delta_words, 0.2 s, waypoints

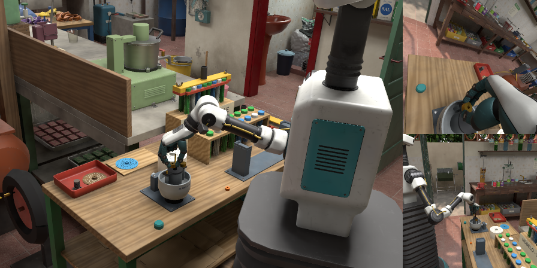R -54 712 1247, 0 100 0, -100 0 -6, 13, tips 15 32 124, 23 59 125, 7 61 125, -10 42 56, -22 42 51. Base. Camera 881, 3 43 90, 100 -6 0

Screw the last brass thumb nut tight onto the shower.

R left 19 down 14 away 6 ccw 5 close 13t502516495i499492497m499492497r500500500l500500500 B500500500
